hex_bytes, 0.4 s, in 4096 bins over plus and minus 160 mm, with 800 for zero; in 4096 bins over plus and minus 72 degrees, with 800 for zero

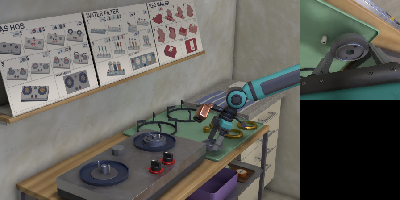R 271 778 1758, -41 91 -2, 6 0 -100, 92. Camera 831, 0 31 95, 100 0 0

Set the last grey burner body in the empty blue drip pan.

3F0A0C61780080080040D
